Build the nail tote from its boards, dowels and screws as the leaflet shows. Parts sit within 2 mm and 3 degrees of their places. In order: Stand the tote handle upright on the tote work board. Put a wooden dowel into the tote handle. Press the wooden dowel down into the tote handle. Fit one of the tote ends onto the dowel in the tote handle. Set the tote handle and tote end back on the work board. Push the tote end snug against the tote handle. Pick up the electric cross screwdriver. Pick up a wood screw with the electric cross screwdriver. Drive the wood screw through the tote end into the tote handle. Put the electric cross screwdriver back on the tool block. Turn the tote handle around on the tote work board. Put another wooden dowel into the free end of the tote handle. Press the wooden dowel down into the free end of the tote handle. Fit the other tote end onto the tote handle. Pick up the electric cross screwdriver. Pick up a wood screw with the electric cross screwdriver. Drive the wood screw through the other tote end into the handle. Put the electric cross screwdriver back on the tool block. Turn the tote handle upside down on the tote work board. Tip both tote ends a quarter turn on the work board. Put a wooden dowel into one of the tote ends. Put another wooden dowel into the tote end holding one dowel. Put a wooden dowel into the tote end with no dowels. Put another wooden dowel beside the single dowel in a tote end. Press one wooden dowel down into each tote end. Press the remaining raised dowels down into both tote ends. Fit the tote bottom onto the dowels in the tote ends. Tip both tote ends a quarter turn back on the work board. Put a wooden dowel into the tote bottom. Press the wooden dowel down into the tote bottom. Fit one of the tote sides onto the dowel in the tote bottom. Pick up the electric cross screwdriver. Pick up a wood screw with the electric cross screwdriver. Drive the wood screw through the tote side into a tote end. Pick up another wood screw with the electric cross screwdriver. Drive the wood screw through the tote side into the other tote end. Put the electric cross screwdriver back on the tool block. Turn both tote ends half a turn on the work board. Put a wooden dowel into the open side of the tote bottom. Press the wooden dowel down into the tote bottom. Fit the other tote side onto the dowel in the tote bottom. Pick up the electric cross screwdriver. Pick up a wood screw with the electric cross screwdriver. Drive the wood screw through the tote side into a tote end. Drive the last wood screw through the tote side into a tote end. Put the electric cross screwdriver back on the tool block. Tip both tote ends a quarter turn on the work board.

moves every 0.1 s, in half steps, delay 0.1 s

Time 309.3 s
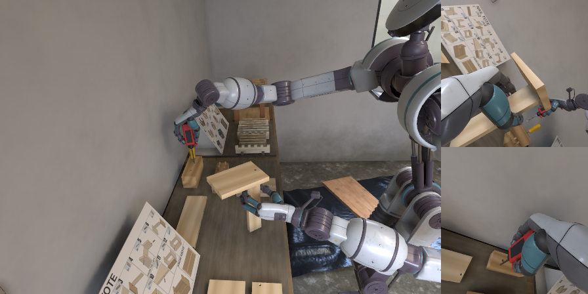C529 R450650544501600500406501533034t504530650i530579653m508589655e569623596 L517667461453492588588505547048t522476653i530408654m505408655e670695387

R476546524502514501500
R490534510
R497518500
Rt511537489
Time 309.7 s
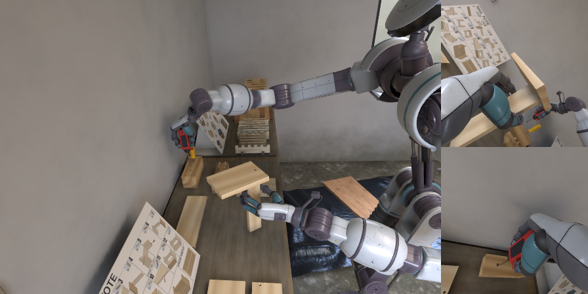C529 R444659550501600500410501544034t504530650i530579653m508589655e568626593 L517667461453492588588505547048t522477653i530408654m505408655e670696387

R500502497502500501500
hold
hold
hold
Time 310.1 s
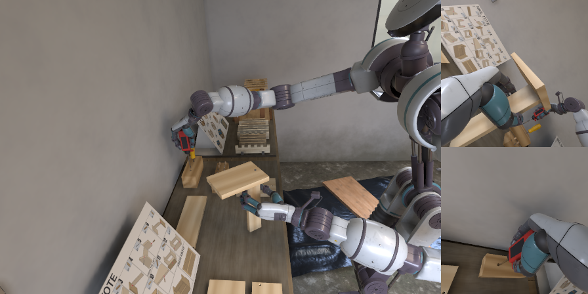C529 R444660550501600501410500544034t505529651i530579653m508589655e568627593 L517667461453492588588505547048t522477653i530408654m505408655e670695387

hold
R498496499
hold
hold
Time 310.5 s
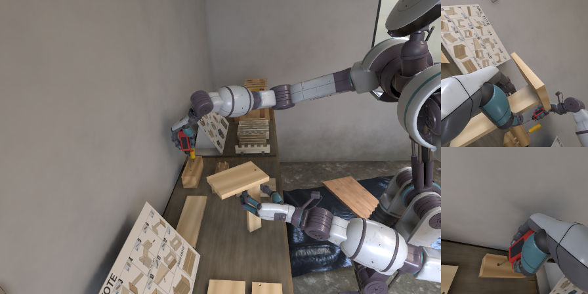C529 R444660550501600501410500544034t505529651i530579653m508589655e568627593 L517667461453492588588505547048t522477653i530408654m505408655e670695387

R500498500
Rt512537489
hold
hold
